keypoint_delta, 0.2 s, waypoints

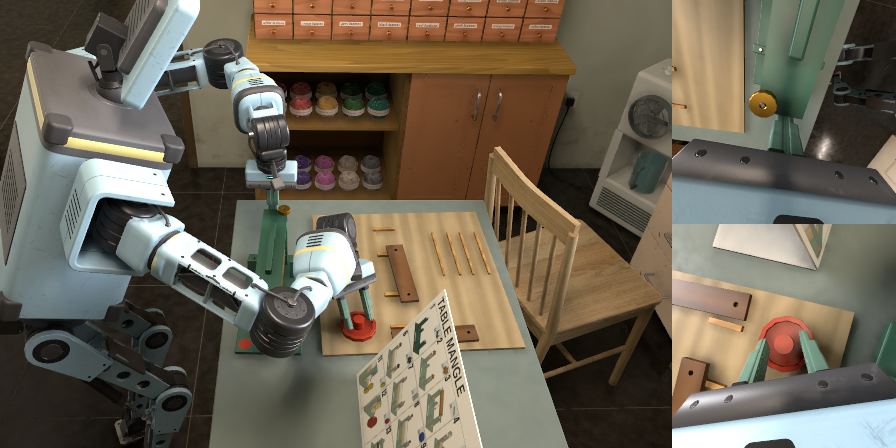R 88 1091 950, 27 87 -42, -85 0 -52, 43. L -113 962 1171, 0 100 1, -100 0 0, 0. Base. Camera 1128, 2 65 76, 100 -4 0

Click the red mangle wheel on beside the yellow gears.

R500500500466500478534500520 L500500499500500500500500500 B500500500
